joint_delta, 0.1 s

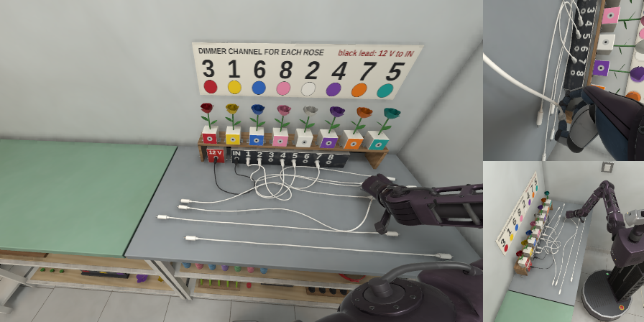R joints 28 112 -80 119 -8 -45 68, 288 -575 66, -1 -75 -66, 100 3 -5, 0, tips 13 29 90, 21 47 92, 6 38 52, -8 34 48, -18 34 43. Torso joints 636. Base. Camera 126 -36 543, 67 -29 -68, -39 -92 0

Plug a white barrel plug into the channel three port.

R483472563532515505410501t504505499i495494497m500500500r500500500l500501499 B500500500
